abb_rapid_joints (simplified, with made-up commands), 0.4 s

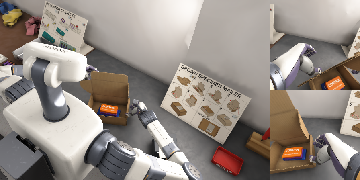R joints 40 40 -69 109 37 -38 81, 489 6 88, -13 69 -71, 99 11 -8, 44, tips 16 17 124, 21 76 125, 4 76 125, -12 77 122, -28 79 109. L joints 0 73 -21 121 39 -27 91, 506 267 169, 27 -70 -66, -93 -36 -1, 59, tips 15 -10 124, 21 -84 125, 4 -85 125, -12 -84 122, -28 -87 109. Torso joints 767. Base. Camera -204 -427 1134, 59 35 -73, 57 -82 6
T_ROB_R: MoveAbsJ [40.2,39.8,-69.2,109.0,36.8,-37.7,80.8], v10, fine, tool0;
T_ROB_R: g_MoveTo 43.7;
T_ROB_R: Set_thumb [15.6,17.4,124.1];
T_ROB_R: Set_index [21.4,76.2,125.0];
T_ROB_R: Set_middle [4.0,76.0,125.5];
T_ROB_R: Set_ring [-12.2,77.3,121.9];
T_ROB_R: Set_little [-27.6,79.1,109.1];
T_ROB_L: MoveAbsJ [0.1,72.6,-21.2,121.3,39.2,-26.7,90.8], v10, fine, tool0;
T_ROB_L: g_MoveTo 59.2;
T_ROB_L: Set_thumb [15.2,-10.1,124.3];
T_ROB_L: Set_index [20.5,-84.2,125.4];
T_ROB_L: Set_middle [4.1,-84.5,125.1];
T_ROB_L: Set_ring [-12.5,-84.5,121.8];
T_ROB_L: Set_little [-27.6,-87.3,109.4];
Set_torso [767.3];
Set_base [0.0,0.0,0.0];

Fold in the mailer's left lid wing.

T_ROB_R: MoveAbsJ [40.1,39.6,-69.1,109.1,35.9,-38.4,80.9], v10, fine, tool0;
T_ROB_R: g_MoveTo 43.8;
T_ROB_R: Set_thumb [0.6,17.2,123.1];
T_ROB_R: Set_index [21.4,76.3,125.0];
T_ROB_R: Set_middle [4.7,76.6,126.0];
T_ROB_R: Set_ring [-12.2,78.0,121.9];
T_ROB_R: Set_little [-27.6,79.8,109.1];
T_ROB_L: MoveAbsJ [-2.8,81.3,-18.1,122.9,43.9,-22.8,93.1], v100, fine, tool0;
T_ROB_L: g_MoveTo 61.2;
T_ROB_L: Set_thumb [14.3,-8.2,123.7];
T_ROB_L: Set_index [20.5,-84.4,125.5];
T_ROB_L: Set_middle [4.1,-84.7,125.1];
T_ROB_L: Set_ring [-12.4,-84.3,121.8];
Set_base [0.0,-0.1,0.0];
